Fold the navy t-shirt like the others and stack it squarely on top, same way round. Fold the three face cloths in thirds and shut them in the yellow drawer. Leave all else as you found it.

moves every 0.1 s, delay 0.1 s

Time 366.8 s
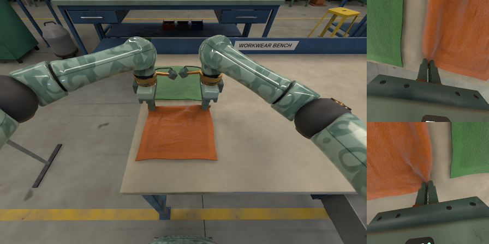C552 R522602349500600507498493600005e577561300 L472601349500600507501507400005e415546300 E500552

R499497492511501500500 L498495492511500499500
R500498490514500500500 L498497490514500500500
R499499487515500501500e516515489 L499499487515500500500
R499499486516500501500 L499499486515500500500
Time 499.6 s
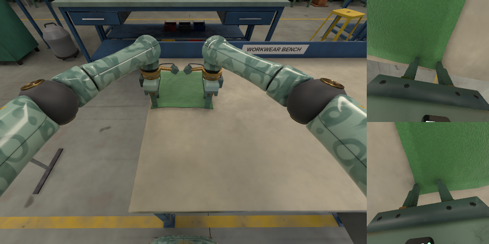C552 R527610363500600500500500600044e568551304 L473608365500600500500500400044e434552304 E500552

R500504499 L500504499
R500504500 L500505499
hold
L500504499
hold
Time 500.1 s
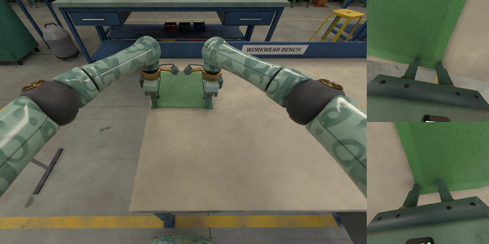C552 R527610363500600500500500600044e568551304 L473608365500600500500500400044e434552304 E500552

R500504500500500500496 L500504500500500500496
hold
R500503500500500500497
hold
R501503500500500500497 L500504500499500500496
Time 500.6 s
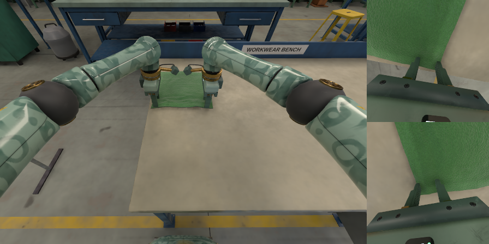C552 R526610364500600500500500600037e568551304 L473608365500600501500501400040e434552304 E500552

hold
R500504501 L500504500500500500497
hold
R501503500500500500496 L500504500500500500497
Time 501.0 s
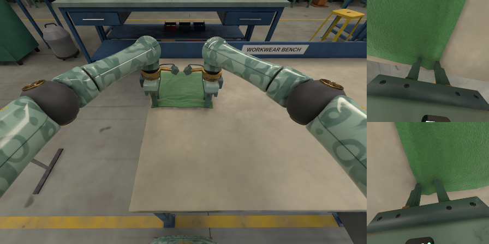C552 R526610364500600500500500600035e568551304 L473608365500600500500500400033e434552304 E500552

R501503501 L500504501
hold
R501504501
R500504501500501500496 L500504501500500500496
